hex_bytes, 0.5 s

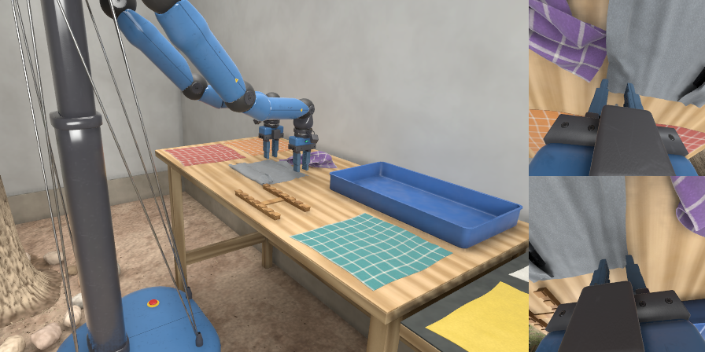R 146 445 1405, 0 100 -1, 84 1 54, 32. L 33 445 1579, -1 100 1, -84 0 -54, 30. Base. Camera 478, 0 32 95, 100 -1 0

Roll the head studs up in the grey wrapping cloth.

7FE7EF8D3800800800A9F7FF7F88D4800800800AD4800800800
